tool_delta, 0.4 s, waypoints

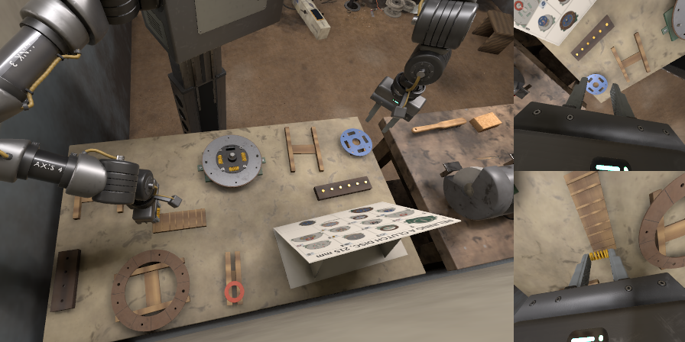R -228 785 248, 1 100 0, 8 0 -100, 33. L 393 569 457, 0 100 0, -77 0 64, 43. Base. Camera 878, 8 89 45, 100 -9 0

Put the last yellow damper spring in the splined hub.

R557440472500499546467 L500500500 B500500500
